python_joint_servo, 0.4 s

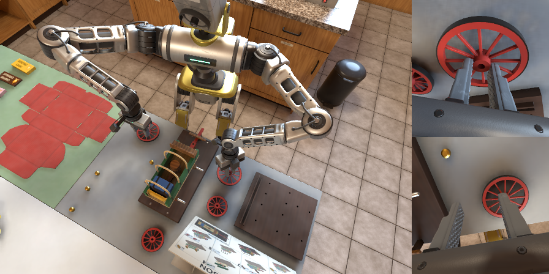R joints 116 54 -125 133 -88 70 88, 320 -199 133, 0 0 -100, -24 -97 0, 46. L joints 90 43 -123 124 -125 72 -48, 369 195 23, 24 16 -96, -65 76 -4, 21. Torso joints 384. Base. Camera 721 146 953, -47 -9 -88, -22 97 2
right.servo_j([2.020, 0.945, -2.186, 2.317, -1.542, 1.216, 1.531])
right.gripper.move(0.046)
left.servo_j([1.570, 0.754, -2.143, 2.159, -2.188, 1.258, -0.831])
left.gripper.move(0.021)
torso.move(0.384)
base.move(0.000, 0.000, 0.000)

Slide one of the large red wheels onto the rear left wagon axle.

right.servo_j([2.020, 0.945, -2.186, 2.316, -1.541, 1.216, 1.530])
left.servo_j([1.577, 0.906, -1.994, 1.990, -1.761, 0.901, -1.259])
left.gripper.move(0.011)
